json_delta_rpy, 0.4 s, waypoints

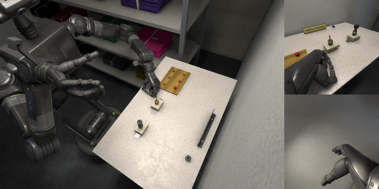R 523 -115 1365, 73 68 10, 68 -74 4, 96, tips 15 -12 123, 21 106 124, 4 106 125, -13 107 122, -28 104 102. L 471 171 856, -14 -51 -85, -96 27 0, 11, tips 17 -29 105, 18 -65 106, 7 -44 69, -10 -40 61, -21 -39 55. Base. Camera 798 -297 1652, -36 46 -81, 86 49 -11

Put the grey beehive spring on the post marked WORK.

{"right": {"rotation": {"roll": 0.0, "pitch": 0.1, "yaw": 0.0}}, "left": {"position": {"x": 1.6, "y": 4.6, "z": 3.4}, "rotation": {"roll": 24.1, "pitch": -6.5, "yaw": -1.7}, "grip": 0.17, "thumb": {"thumb_x": -0.1, "thumb_y": 3.6, "thumb_z": 1.0}, "index": {"index_x": -1.1, "index_y": -3.6, "index_z": 1.5}, "middle": {"middle_x": 0.0, "middle_y": 0.0, "middle_z": 5.3}, "ring": {"ring_x": -0.1, "ring_y": -1.1, "ring_z": 4.7}, "little": {"little_x": -0.1, "little_y": 0.4, "little_z": 4.3}}, "base": {"forward": 0.1, "left": 0.1, "turn_left": 0.0}}
